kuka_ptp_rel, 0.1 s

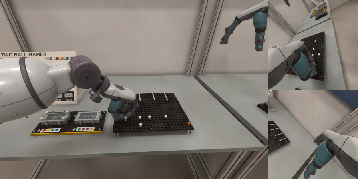R joints 55 89 18 94 89 -90 4, 602 -677 1137, 0 0 -100, 100 0 0, 119, tips 21 -14 152, 30 130 154, 6 130 155. L joints 125 27 -86 109 90 -56 0, 632 -154 879, 0 0 -100, -14 99 0, 0, tips 24 -45 133, 27 -70 136, 9 -55 82. Torso joints 274. Base. Head -23 31. Camera 262 -36 1246, 79 -34 -52, -39 -92 0

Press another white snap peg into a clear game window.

R: PTP_REL {A1 0.06, A2 -0.29, A3 0.11, A4 -0.04, A5 -0.22, A6 -0.19, A7 -0.10}
L: PTP_REL {A1 -0.52, A2 1.43, A3 0.71, A4 -1.24, A5 2.32, A6 -0.86, A7 -4.65}
